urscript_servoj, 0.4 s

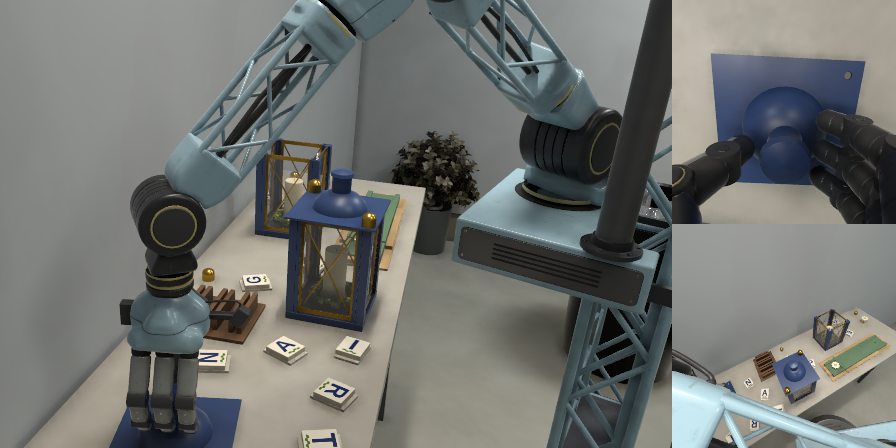R joints -68 49 -10 91 11 40 -67, 407 644 61, 0 0 -100, -50 87 0, 55, tips 0 -40 176, 30 38 178, 0 38 178, -30 38 178. Torso joints 580. Camera -131 1209 651, 44 -81 -38, -87 -50 7
servoj([-1.1908, 0.8630, -0.1674, 1.5935, 0.1980, 0.7055, -1.1662])
rq_move(163)
set_thumb([0.000, -0.040, 0.176])
set_index([0.030, 0.038, 0.178])
set_middle([0.000, 0.038, 0.178])
set_ring([-0.030, 0.038, 0.178])
set_torso([0.580])

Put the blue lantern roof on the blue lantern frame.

servoj([-1.1909, 0.8620, -0.1673, 1.5950, 0.1981, 0.7032, -1.1665])
rq_move(186)
set_thumb([0.000, -0.031, 0.176])
set_index([0.030, 0.029, 0.178])
set_middle([0.000, 0.030, 0.178])
set_ring([-0.030, 0.029, 0.178])
